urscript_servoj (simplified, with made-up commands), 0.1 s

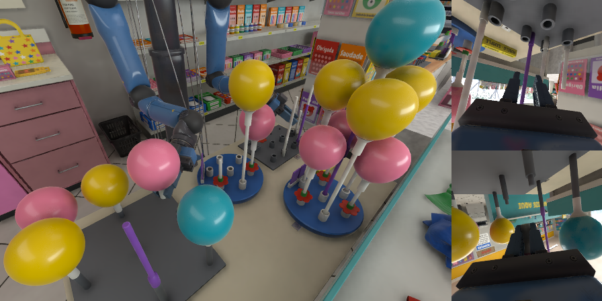R joints -23 17 84 -61 -65 66, 677 -160 924, 76 -54 -34, 58 81 0, 16. L joints 9 -14 124 -36 -65 42, 456 398 897, 54 63 -55, -76 65 0, 30. Torso joints 646. Base. Camera 1042 -146 1314, -73 30 -62, 37 93 1
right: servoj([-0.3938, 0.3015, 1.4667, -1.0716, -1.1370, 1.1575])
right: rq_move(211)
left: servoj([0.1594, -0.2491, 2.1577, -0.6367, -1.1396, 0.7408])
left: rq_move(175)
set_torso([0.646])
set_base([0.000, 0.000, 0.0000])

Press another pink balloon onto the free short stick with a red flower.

right: servoj([-0.4758, 0.2523, 1.5738, -1.0302, -1.1319, 1.0805])
right: rq_move(255)
